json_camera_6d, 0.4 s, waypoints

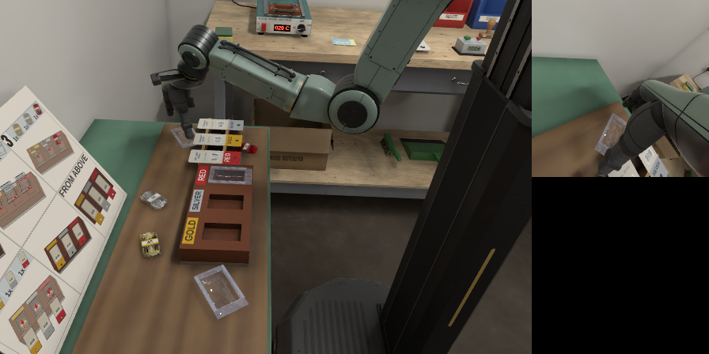R -227 -146 1054, -4 80 60, -51 -53 68, 81, tips 20 -13 148, 20 123 149, 8 52 89, -13 48 79. Base. Camera 613, 5 -79 -61
{"arm": {"position": [-0.227, -0.146, 1.054], "rotation": [-0.860, 0.276, -0.429, -0.508, -0.528, 0.680], "gripper": 0.081, "thumb": [0.020, -0.013, 0.148], "index": [0.020, 0.123, 0.149], "middle": [0.008, 0.052, 0.089], "ring": [-0.013, 0.048, 0.079]}, "base": [0.000, 0.000, 0.000]}

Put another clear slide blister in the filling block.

{"arm": {"position": [-0.228, -0.144, 1.058], "rotation": [-0.869, 0.262, -0.421, -0.493, -0.548, 0.676], "gripper": 0.082, "thumb": [0.020, -0.012, 0.147], "index": [0.020, 0.125, 0.149], "middle": [0.008, 0.052, 0.089], "ring": [-0.013, 0.048, 0.079]}, "base": [0.000, 0.000, 0.000]}
